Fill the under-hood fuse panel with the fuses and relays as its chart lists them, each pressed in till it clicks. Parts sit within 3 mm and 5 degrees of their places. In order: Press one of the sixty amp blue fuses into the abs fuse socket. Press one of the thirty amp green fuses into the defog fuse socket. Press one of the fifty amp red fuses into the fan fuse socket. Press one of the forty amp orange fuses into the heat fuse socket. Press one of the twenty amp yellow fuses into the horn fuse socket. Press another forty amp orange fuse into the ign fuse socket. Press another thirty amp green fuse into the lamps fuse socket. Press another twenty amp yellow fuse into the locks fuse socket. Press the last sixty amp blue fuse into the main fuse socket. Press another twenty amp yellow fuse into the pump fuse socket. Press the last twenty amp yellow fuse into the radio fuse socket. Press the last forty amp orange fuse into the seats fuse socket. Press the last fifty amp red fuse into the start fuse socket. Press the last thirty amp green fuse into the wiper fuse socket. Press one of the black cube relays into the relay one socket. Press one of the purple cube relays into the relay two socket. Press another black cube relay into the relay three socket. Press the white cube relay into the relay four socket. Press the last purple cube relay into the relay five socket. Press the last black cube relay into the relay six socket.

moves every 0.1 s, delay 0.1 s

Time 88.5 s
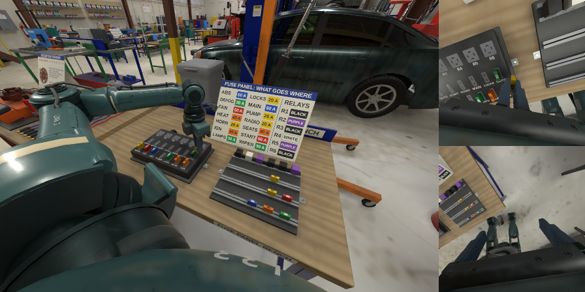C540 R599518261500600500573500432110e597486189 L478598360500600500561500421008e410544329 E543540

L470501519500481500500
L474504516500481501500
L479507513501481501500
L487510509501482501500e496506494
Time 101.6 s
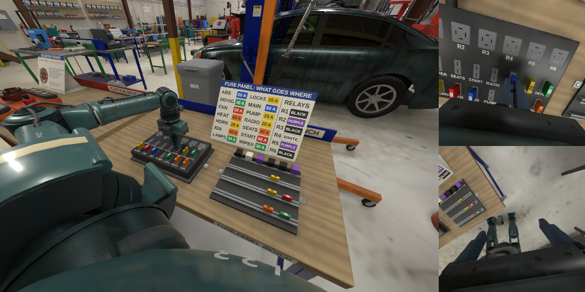C540 R599518261500600500573500432110e597486189 L457608373500600500591500458008e402550321 E543540

L500508499
L500508499
L500509499
L500510499
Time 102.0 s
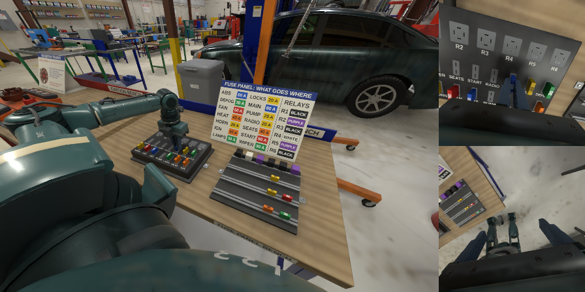C540 R599518261500600500573500432110e597486189 L457609373500600501591501458008e402550321 E543540

hold
L500504499
L500502499
L500499499
hold
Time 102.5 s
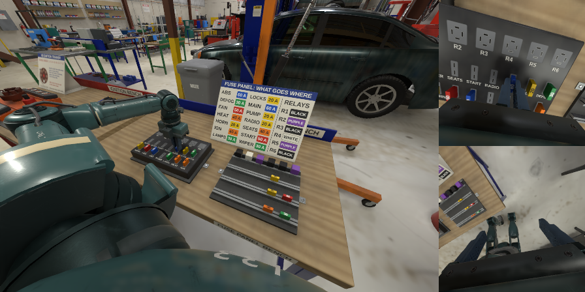C540 R599518261500600500573500432110e597486189 L457610373500600500591500458008e402550321 E543540

L500498499
hold
hold
L500500500500500500500
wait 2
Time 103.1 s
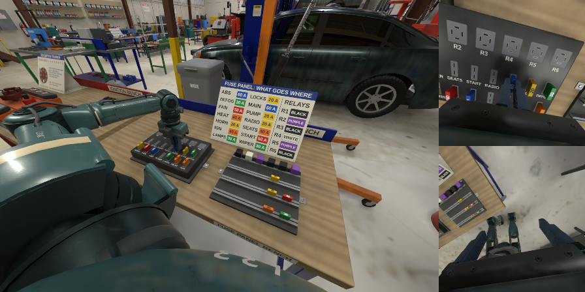C540 R599517261500600500573500432110e597486189 L457610373500600500591500458008e402550321 E543540

hold
L500500500500500500510
hold
hold
hold
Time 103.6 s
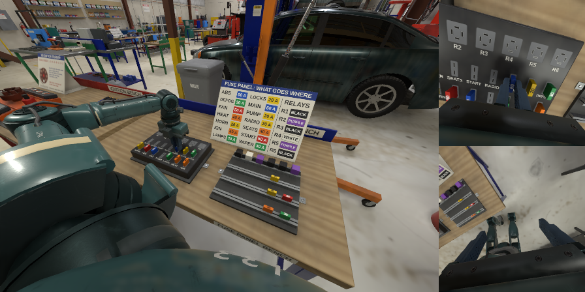C540 R599518261500600500573500432110e597486189 L457610373500600500591500458018e402550321 E543540

L500498500
L500495499
L500491499
L500487500500501500500
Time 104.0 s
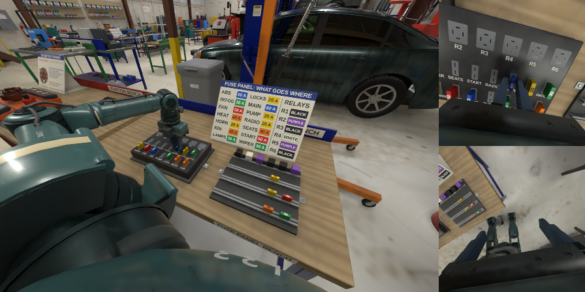C540 R599518261500600500573500432110e597486189 L457609373500600500591500458018e402550321 E543540

L503485499500505500500
L508486496500511500500
L516489491500517500504
L526494485500519500500
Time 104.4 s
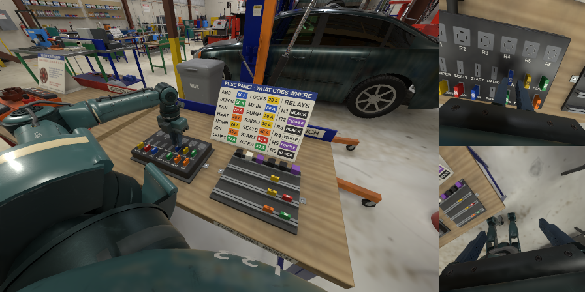C540 R599518261500600500573500432110e597486189 L459603371500600500585500448018e403549321 E543540

L536498480499520500500
L545500475499520500500
L549501473500520500500
L551501471500520500500
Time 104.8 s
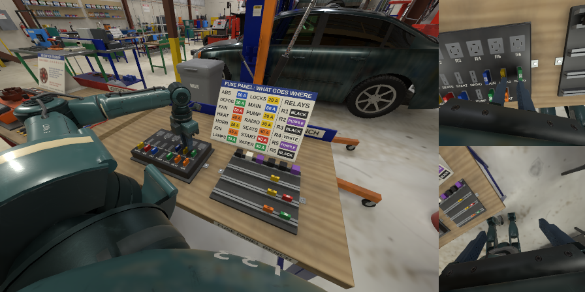C540 R599518261500600500573500432110e597486189 L475602362500600500567500425022e410544329 E543540

L551500471500520500500e532481525
L551500471500520499500e537479525
L551499472499520499500e542479524
L552500471499521499500e548481523
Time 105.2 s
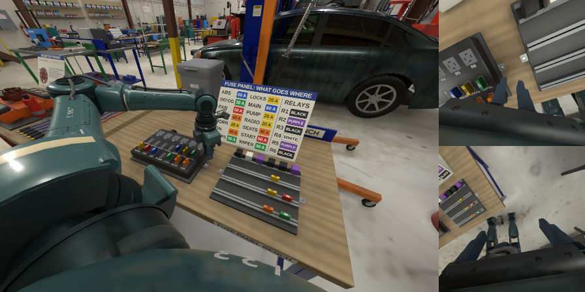C540 R599518261500600500573500432110e597486189 L496602350500600501542501409022e425536339 E543540

L551500471500520500500e551483520
L552500471500520499500e555484516
L552500471499520499500
L552499472500520499500
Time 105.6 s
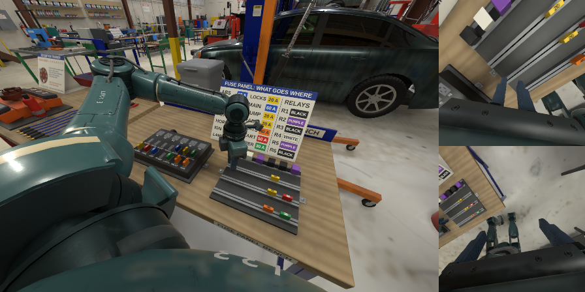C540 R599517261500600500573500432110e597486189 L518602338500600500514500401022e448529347 E543540

L550501472500520499500
L547505474500520500500
L540509478500520500500e547501498
L531512483500521499500e536503497
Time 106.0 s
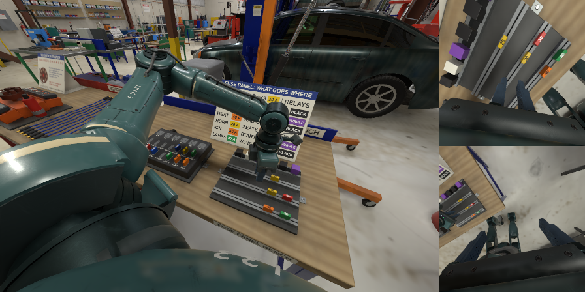C540 R599517261500600500573500432110e597486189 L538603326499600500484500401022e472528347 E543540

L520513489499519499500
L509513495499515499500
L503512499500509499500
L501509500501504500500
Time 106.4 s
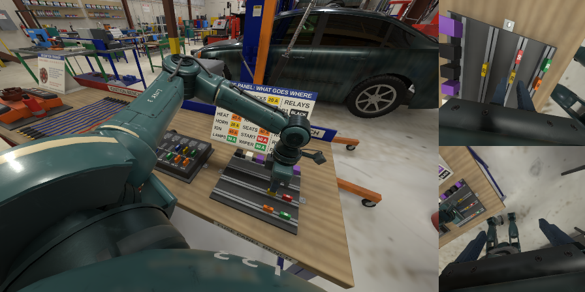C540 R599518261500600500573500432110e597486189 L545609322500600500460500408022e478531347 E543540

L500505499
L500502500500500500500
hold
hold
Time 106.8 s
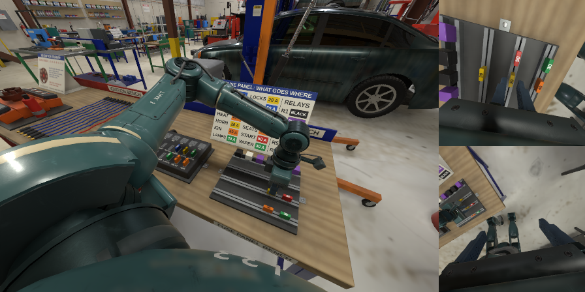C540 R599518261500600500573500432110e597486189 L545611322500600500458500409022e479532347 E543540

hold
hold
L500505500
L500510501500500500494
L500513500
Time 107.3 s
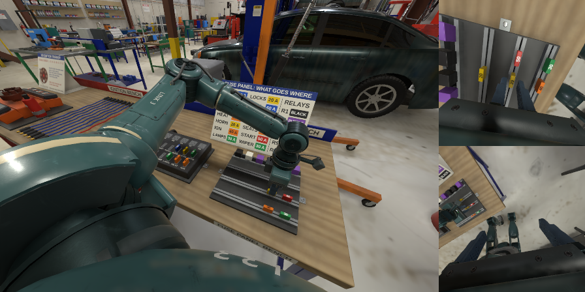C540 R599517261500600500573500432110e597486189 L545613322500600500458500409018e479533347 E543540

L500512500
L499507500
hold
hold
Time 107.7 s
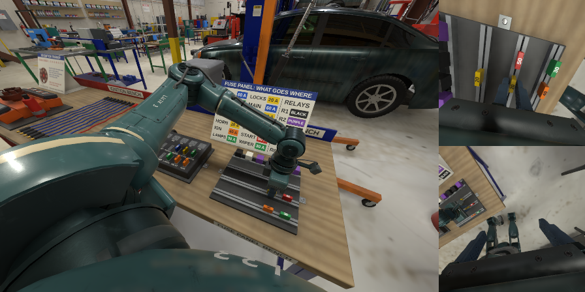C540 R599517261500600500573500432110e597486189 L545616322500600500458500409016e480535347 E543540

L500500500500500500484
hold
hold
hold
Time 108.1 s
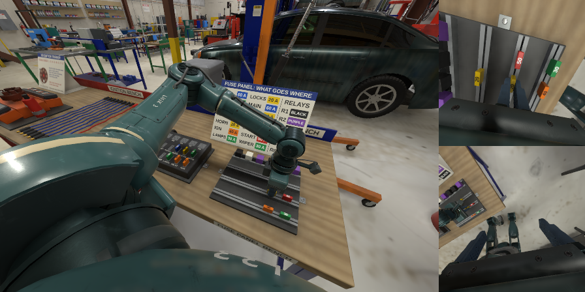C540 R599517261500600500573500432110e597486189 L545616322500600500458500409008e480535347 E543540

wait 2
L500496500
L500492500
L500484500500499500500
L499479501500497500500e495487499
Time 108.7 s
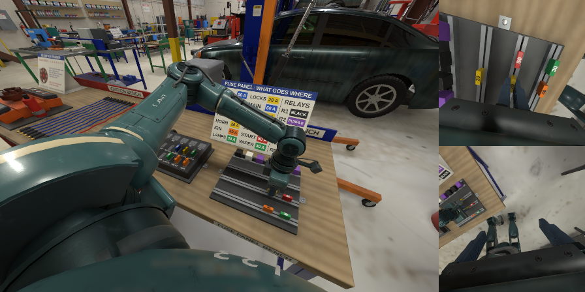C540 R599517261500600500573500432110e597486189 L545614322500600500458500409008e479533347 E543540

L495474503500492500500e490483499
L488473505500487500500
L477475509500484500500
L467480513500483500500
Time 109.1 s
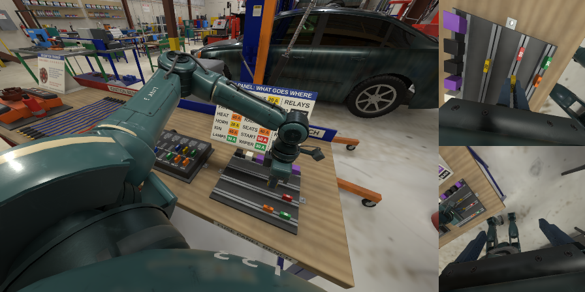C540 R599517261500600500573500432110e597486189 L542603323500600500471500404008e471527347 E543540

L458486517500483500500
L452492519500483501500
L451497520500483501500e445505495
L450499521500482501500e444509491
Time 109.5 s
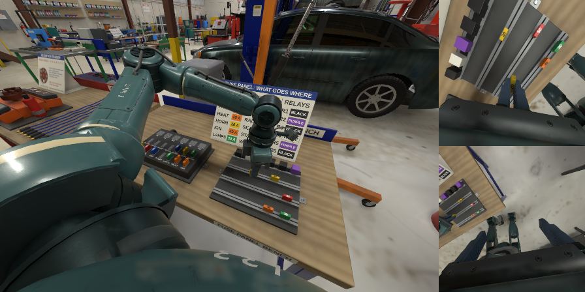C540 R599517261500600500573500432110e597486189 L524597331500600500496500400008e449528346 E543540

L449500520500482500500e443514486
L449501520500483501500e443516482
L449501520500483501500
L450500521500483501500
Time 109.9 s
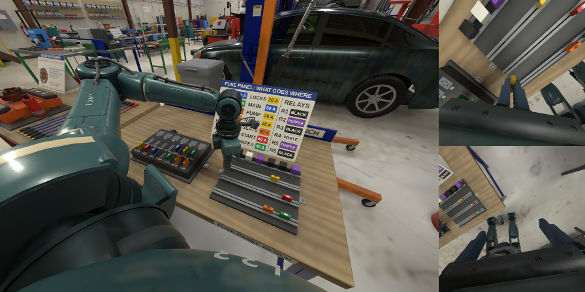C540 R599517261500600500573500432110e597486189 L503597339501600500521500402008e425535339 E543540

L449500521500482501500
L449500521500483501500
L450500520500483501500
L450500521501483501500
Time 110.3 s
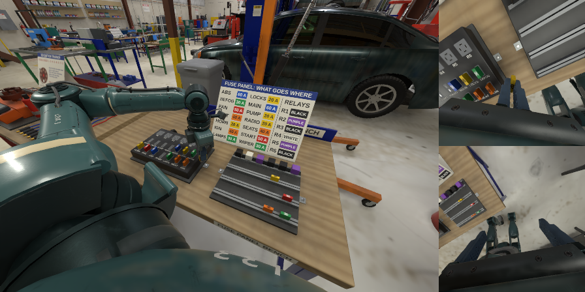C540 R599517261500600500573500432110e597486189 L481597348501600499546499411008e407546326 E543540

L449500521501483501500
L449500521500482501500e480522471
L450500521500482501500e485521474
L452500520500483501500
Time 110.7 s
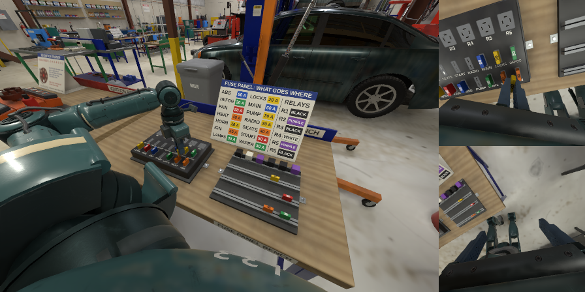C540 R599517261500600500573500432110e597486189 L460597357501600500567499426008e398555313 E543540

L458504517500483501500
L466507514501483501500
L477510510501483501500
L488512506501484500500
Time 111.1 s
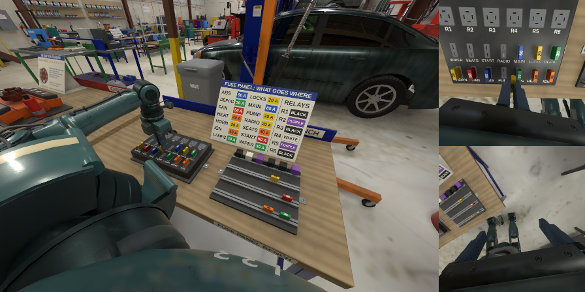C540 R599518261500600500573500432110e597486189 L444600363500600500583500445008e395559307 E543540

L495513503500489500500e499504497
L498513501500493500500e500505498
L500510501
L500506500
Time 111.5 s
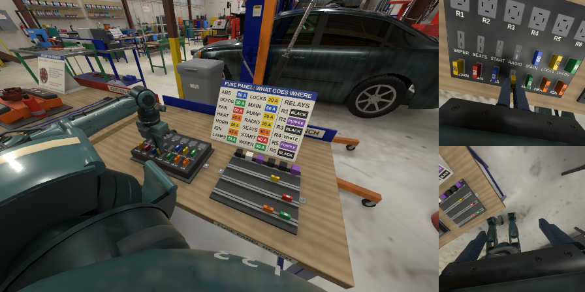C540 R599518261500600500573500432110e597486189 L442605364500600500591500458008e394560306 E543540

hold
hold
L501500500
hold
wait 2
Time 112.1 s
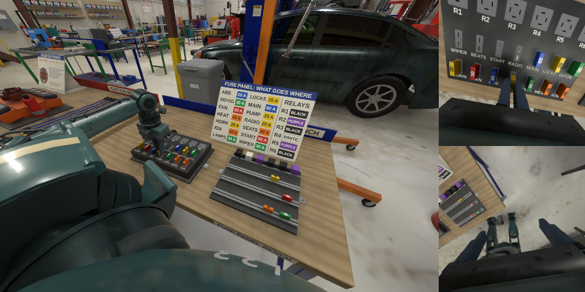C540 R599518261500600500573500432110e597486189 L442606364500600500591500458008e394560306 E543540

hold
L500501500
L500503501
L500504500
L500505500
L500505500
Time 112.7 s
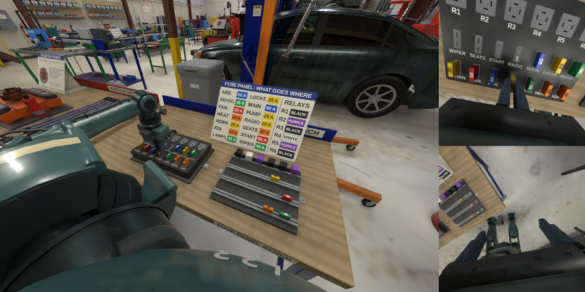C540 R599518261500600500573500432110e597486189 L442608365500600500591500458008e394560306 E543540

L500506500
L500507500
L500508500
L500508500
